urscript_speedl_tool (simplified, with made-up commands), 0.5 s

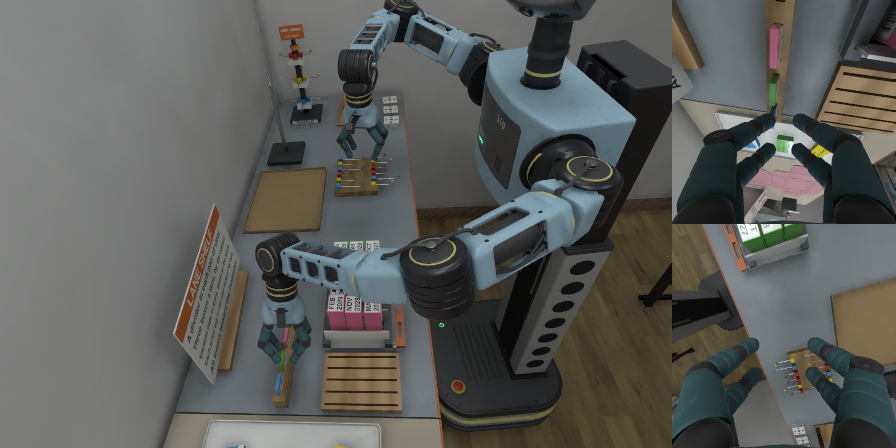R 2 584 857, 0 100 0, -95 0 32, 49, tips 19 -33 131, 19 32 131, -19 32 131, -19 -33 131. L -190 738 397, -10 92 -39, 99 12 2, 17, tips 19 16 131, 19 -16 131, -19 -17 131, -19 16 131. Base. Camera 1656, -8 70 71, 99 12 0

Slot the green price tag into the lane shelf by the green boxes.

right: speedl(in_tool([-0.001, 0.000, 0.000, 0.00, 0.00, 0.00]), a=5)
right: rq_move(142)
right: set_thumb([0.000, 0.000, 0.000])
right: set_index([0.000, 0.000, 0.000])
right: set_middle([0.000, 0.000, 0.000])
right: set_ring([0.000, 0.000, 0.000])
left: speedl(in_tool([0.013, -0.015, 0.021, 0.02, -0.07, 0.05]), a=5)
left: rq_move(216)
left: set_thumb([0.000, 0.000, 0.000])
left: set_index([0.000, 0.000, 0.000])
left: set_middle([0.000, 0.000, 0.000])
left: set_ring([0.000, 0.000, 0.000])
set_base([0.000, 0.000, 0.000])
